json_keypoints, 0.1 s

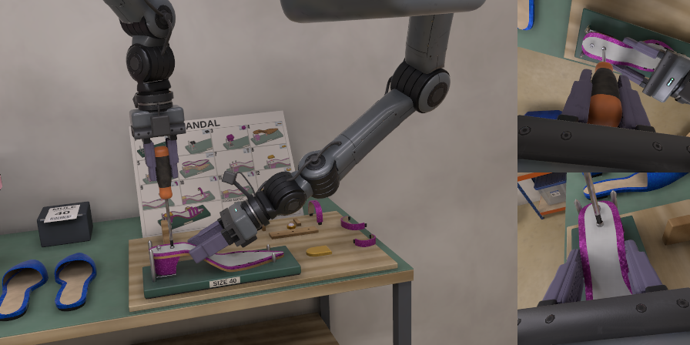R 411 41 78, 55 70 -45, 79 -61 0, 50. L 442 79 241, 0 0 -100, -48 -88 0, 30. Base. Camera -415 716 504, 67 -70 -25, -74 -67 -7
{"right": {"points": [345.5, -43.7, 131.8, 383.8, 62.3, 77.9, 439.1, 19.3, 77.9]}, "left": {"points": [441.8, 78.8, 361.2, 430.1, 56.7, 241.2, 454.2, 100.3, 241.2]}, "base": [0.0, 0.0, 0.000]}

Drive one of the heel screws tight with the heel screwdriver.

{"right": {"points": [345.0, -43.7, 132.1, 384.4, 61.5, 78.1, 437.2, 20.4, 78.0]}, "left": {"points": [442.1, 79.0, 358.3, 423.7, 66.1, 238.3, 460.7, 91.2, 238.3]}, "base": [0.0, 0.1, 0.000]}
